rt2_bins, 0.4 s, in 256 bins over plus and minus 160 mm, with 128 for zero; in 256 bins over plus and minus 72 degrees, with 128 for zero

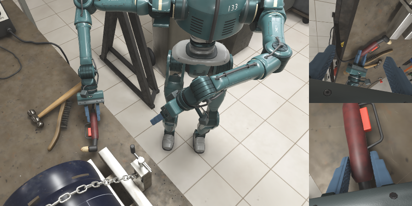R 422 -483 919, 60 13 -79, 30 -95 8, 33. L 519 -172 1126, -7 -53 -85, 74 -60 31, 80. Camera 995 -160 1835, -60 -5 -80, -9 100 0

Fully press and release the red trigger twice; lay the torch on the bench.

0 131 126 116 129 129 125 254 128 128 128 128 128 128 69
